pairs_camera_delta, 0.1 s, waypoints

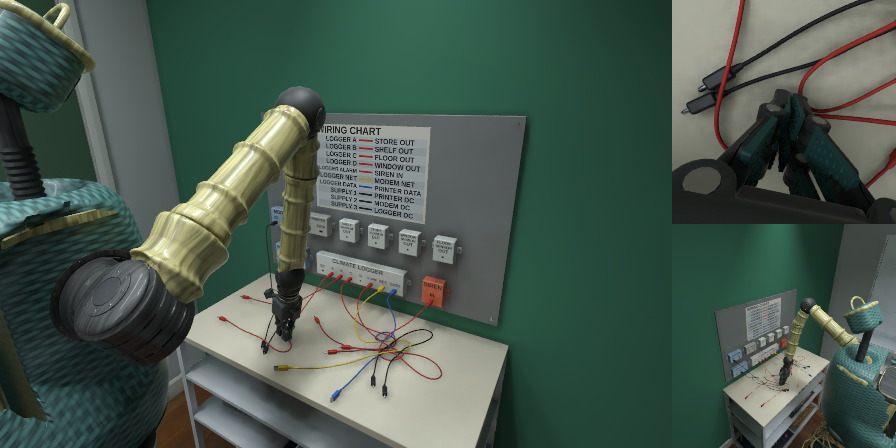R -168 351 1225, -14 86 49, 72 -25 65, 2. Camera 766, -2 -94 -34

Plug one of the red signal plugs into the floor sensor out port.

position x=+0 y=+0 z=+0 rotation rx=+0.1 ry=+0.3 rz=+0.0 grip=+25
